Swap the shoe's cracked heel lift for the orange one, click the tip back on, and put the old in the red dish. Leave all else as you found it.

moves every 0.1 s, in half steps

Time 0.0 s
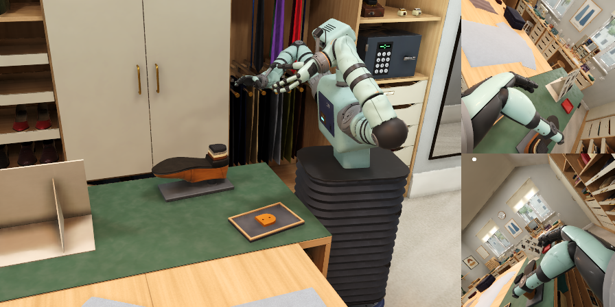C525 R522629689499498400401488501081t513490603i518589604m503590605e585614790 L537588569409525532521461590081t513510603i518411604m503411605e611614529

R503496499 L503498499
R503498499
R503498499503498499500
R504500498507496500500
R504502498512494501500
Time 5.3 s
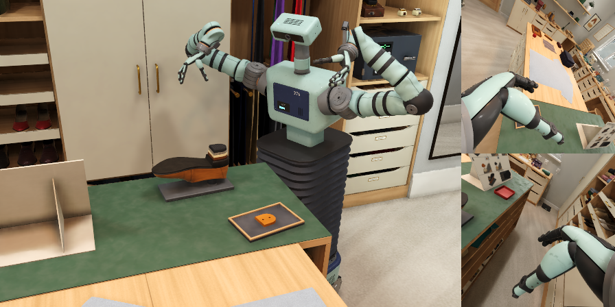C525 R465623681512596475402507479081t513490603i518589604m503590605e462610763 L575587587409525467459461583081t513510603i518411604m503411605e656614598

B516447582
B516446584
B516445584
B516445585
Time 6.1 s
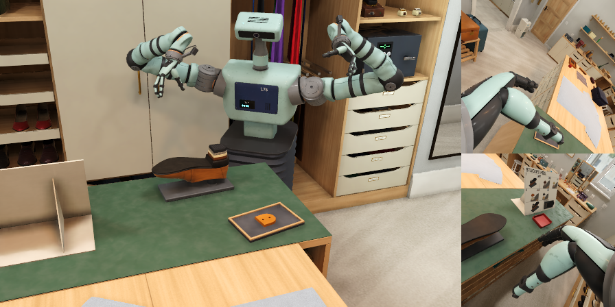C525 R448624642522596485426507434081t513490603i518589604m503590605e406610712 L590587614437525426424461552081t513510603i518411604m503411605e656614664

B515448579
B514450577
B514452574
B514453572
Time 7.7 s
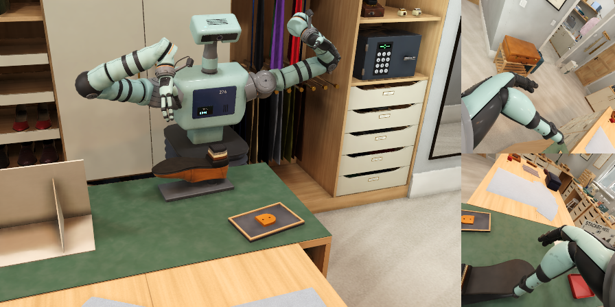C525 R458624590527596501480507402081t513490603i518589604m503590605e382610618 L589587652493525404408461496081t513510603i518411604m503411605e609614734

B501495507
hold
hold
hold
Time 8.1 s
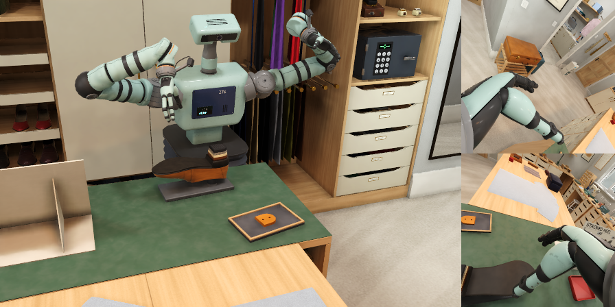C525 R458624590527596501480507402081t513490603i518589604m503590605e382610616 L589588653494525403408461495081t513510603i518411604m503411605e608614735

hold
hold
hold
hold
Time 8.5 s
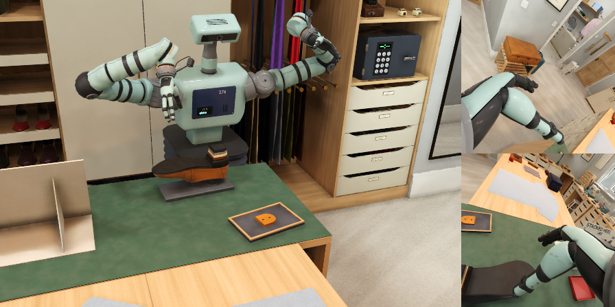C525 R458624590527596501480507402081t513490603i518589604m503590605e383610616 L589588653494525403408461495081t513510603i518411604m503411605e608614735

L501502498502502501500
L506508487504508505500e508514481
L506516473504514508500e514526468
L505524457507520512500e516532455
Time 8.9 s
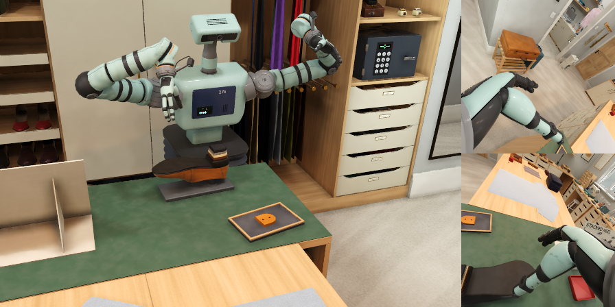C525 R458624590527596501480507402081t513490603i518589604m503590605e383610616 L590591648486528405410457501081t513510603i518411604m503411605e609617732

L496532442511526512500e518538437
L479538423512534511500e515538421
L454542407514544507500e510536403
L425544394518552502500e500530382
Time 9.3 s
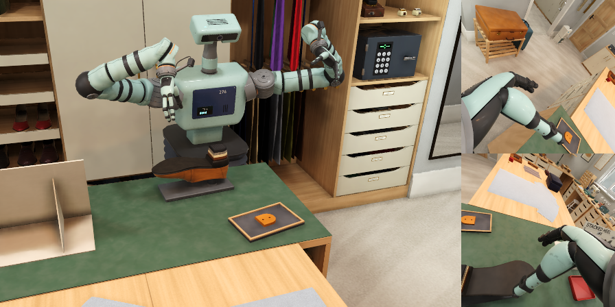C525 R459624590527596501480506402081t513490603i518589604m503590605e383610616 L582600630457536417416449521081t513510603i518411604m503410605e613625715

L389546386519560496500e484514366
L354546387519564486500e467498359
L322546399518568476500e448480356
L301550419517570468500e427460361
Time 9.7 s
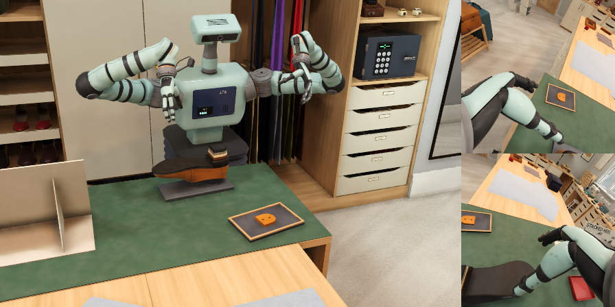C525 R459624590527596501480507402081t513490603i518589604m503590605e383610616 L548612607431556453428454551081t513510603i518411604m503410605e606623684

L294556441516568458500e409446374
L303564463515564450500e394434390
L321570483511558445500e386430411
L351574496506550441500e382434432
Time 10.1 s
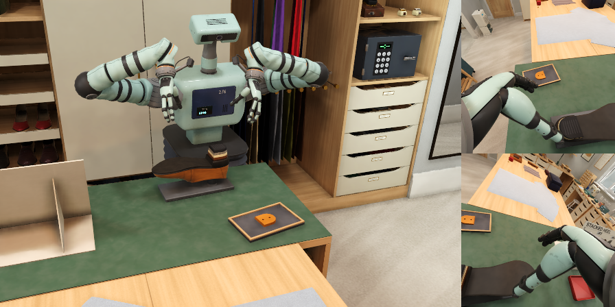C525 R458624590527596501480507402081t513490603i518589604m503590605e382610616 L507629600447584491443472577081t513510603i518411604m503410605e583609660

L384574504501542441500e381436451
L416568506500536442500e394442472
L445554504499528448500e403452483
L467542502497520457500e418460493
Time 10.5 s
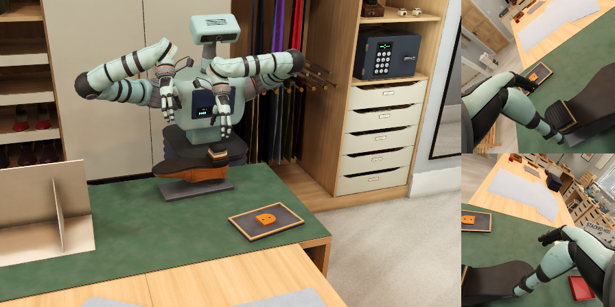C525 R458624590527596501480507402081t513490603i518589604m503590605e383610616 L492644601485599501457492590081t513510603i518411604m503410605e559596653

L483530500496514466500e439474497
L492518502497510476500e458486498
L497506501498506489500e478492500
hold
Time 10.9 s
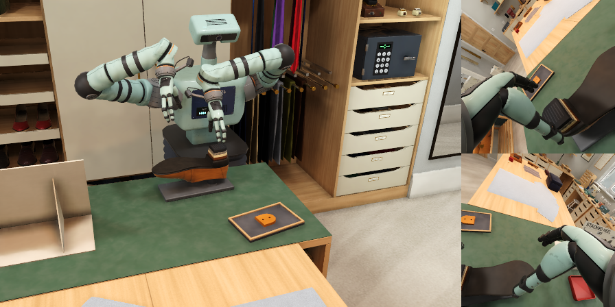C525 R458624590527596501480507402081t513490603i518589604m503590605e383610616 L490648600500600500462500592081t513510603i518411604m503410605e549591653

hold
hold
hold
hold
L501494506
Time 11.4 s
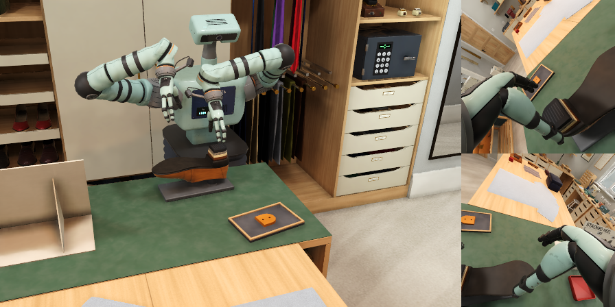C525 R458624590527596501480507402081t513490603i518589604m503590605e383610616 L490647600500600500462500592081t513510603i518411604m503410605e549591653

hold
hold
L502500504m500501500
L501510503t500494501i500506501m500506500
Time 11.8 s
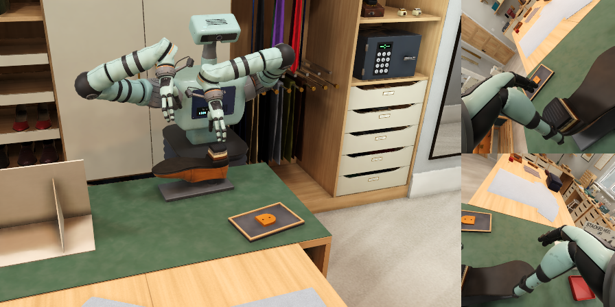C525 R458624590527596501480507402081t513490603i518589604m503590605e383610616 L490648601500600500462500592081t513510603i518411604m503411605e549591653

L499522504t500489501i500511501m500512500
L499530504t500492501i500506501
L499534502t500495500i500504500m500505500
L499532502t500496500i500502500
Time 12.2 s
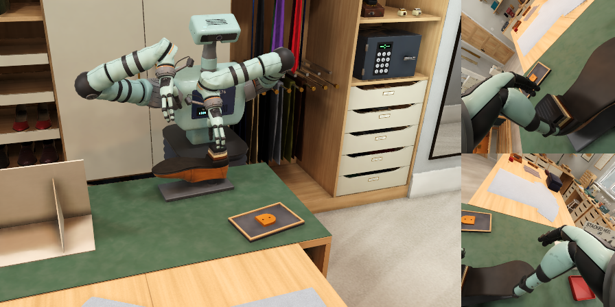C525 R458624590527596501480507402081t513490603i518589604m503590605e383610616 L490655600500600500462500592067t513500605i518420606m503422605e549594651

L499526504t500486501i500510501m500503500
L502518504500498500500t500499500i500502500m500501500
L502510504t500492500i500504500m500504500
L501504503t500505499i500497499m500499500
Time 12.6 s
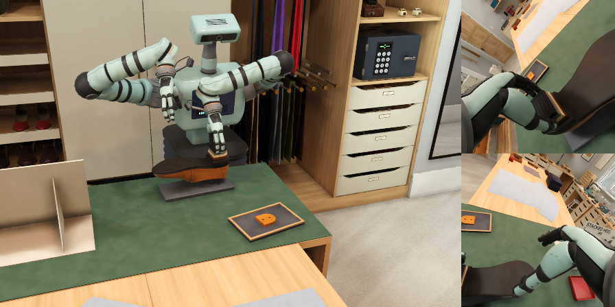C525 R458624590527596501480507402081t513490603i518589604m503590605e383610616 L490659601500600500461500592055t513493605i518426606m503424605e548596650

Lm500499500
hold
Lt500503500
Lt500497500i500503500m500503500
Lt500494500i500505500m500505500
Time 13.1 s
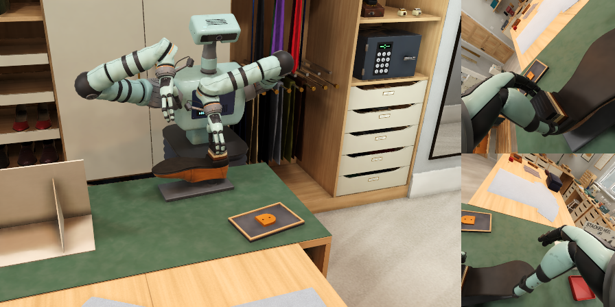C525 R458624590527596501480507402081t513490603i518589604m503590605e383610616 L490659601500600500461500592062t513498604i518424605m503423605e548596649

Lt500495500i500505500m500505500
Lt500495500i500505500m500505500
Lt500495500i500505500m500505500
Li500501500m500505500
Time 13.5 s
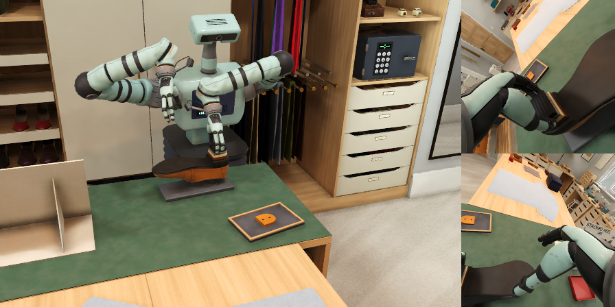C525 R458624590527596501480507402081t513490603i518589604m503590605e383610616 L490659600500600500461500592050t513491604i518429605m504429605e548596649

Lt500501500m500499500
Lt501486498i500510499m500504499
Lt502471494i499520497m500510498
Lt503460487i499527494m500515496
Li499527494m500515497
L502496504t504461486i500529493m500517496
L502494504
L502492504
